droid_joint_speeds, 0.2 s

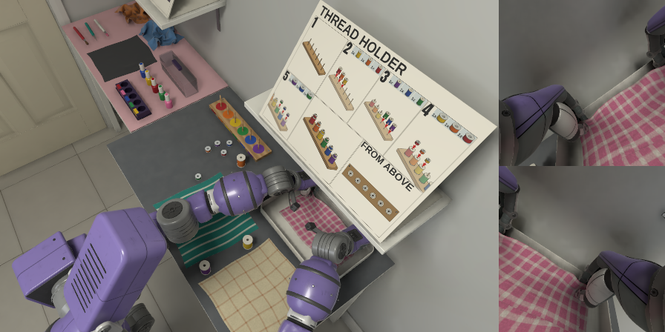R joints 137 27 -79 55 -122 62 -144, 824 -204 26, 18 -1 -98, 98 -9 18, 1, tips 16 41 123, 21 57 124, 4 58 124, -13 54 121. L joints 140 -12 -70 10 58 -54 21, 842 -7 32, 19 -2 -98, -98 8 -19, 0, tips 15 -41 122, 21 -56 125, 5 -56 123, -12 -55 122. Torso joints 126. Base. Camera 311 -368 1081, 34 45 -83, 79 -61 0

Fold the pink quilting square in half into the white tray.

[-0.01, -0.01, 0.00, 0.00, -0.01, -0.01, 0.01, 1.00, 0.000, 0.000, 0.000, 0.000, 0.000, 0.000, 0.000, 0.000, 0.000, 0.000, 0.000, 0.000, 0.09, -0.24, -0.24, -0.55, 0.45, 0.17, -0.31, 0.99, 0.000, 0.000, 0.000, 0.000, 0.000, 0.000, 0.000, 0.000, 0.000, 0.000, 0.000, 0.000, 0.001, 0.000, 0.000, 0.00]
